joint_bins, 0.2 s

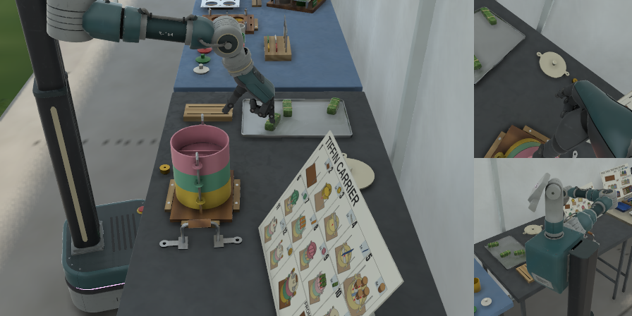R joints 47 99 -58 90 98 -56 9, 411 -547 211, -22 16 -96, 94 -23 -26, 71, tips 15 -12 123, 16 104 124, 6 43 75, -10 40 68, -21 39 61. Torso joints 774. Base. Camera 125 -1622 867, 19 80 -58, 97 -24 -1

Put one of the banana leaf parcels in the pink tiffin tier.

128 128 128 127 129 128 127 188 128 128 128 128 128 128 128 128 128 128 128 127 128 128 128 128 128 122 131
